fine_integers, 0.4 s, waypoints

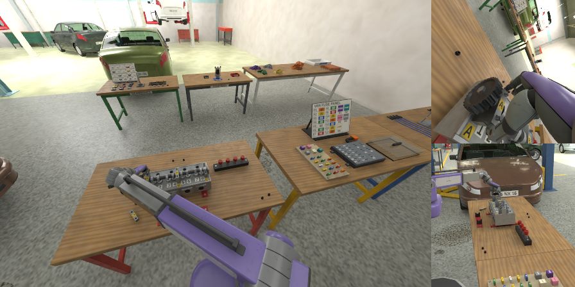R 630 427 172, -1 -39 -92, 100 -1 0, 49, tips 15 -1 122, 15 93 121, 7 33 70, -7 28 64, -17 31 56. Base. Camera 37 153 905, 72 -18 -66, -25 -97 0
63006,42697,17196,20122,19992,-4086,4866,1518,-63,12206,1504,9333,12139,675,3274,7001,-738,2844,6426,-1711,3056,5636,0,0,0

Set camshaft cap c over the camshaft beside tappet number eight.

62225,38848,21869,22968,17605,-4137,6464,1517,-1084,12207,1603,10208,11933,676,3512,8252,-879,3124,7471,-1705,3105,6599,24,13,1
